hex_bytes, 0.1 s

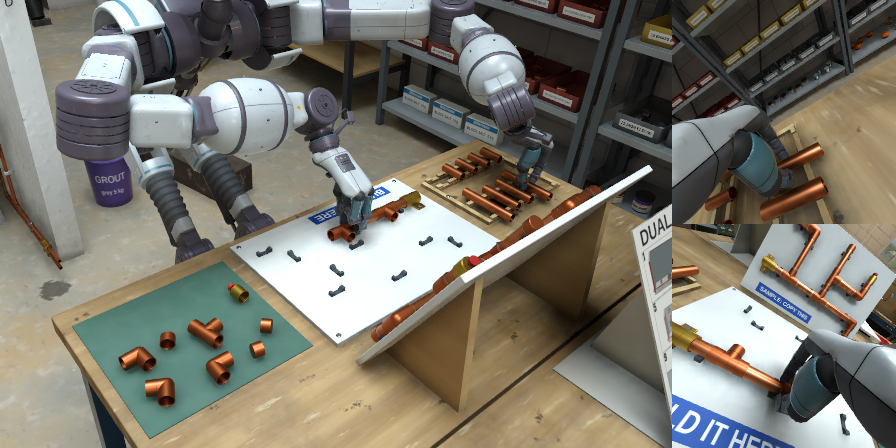R 63 773 1117, 1 100 -1, 60 -2 -80, 9, tips 21 37 153, 23 78 155, 9 55 79. L 501 777 1328, 0 100 0, -73 0 -69, 5, tips 21 -39 153, 24 -75 155, 9 -54 83. Base. Camera 1607, 2 57 82, 100 -4 0

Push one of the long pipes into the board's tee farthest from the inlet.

800800800800800800FFF7ED7AC8137F384E813800800800800800800800800800FFF8008008008008008008018007F0800800800
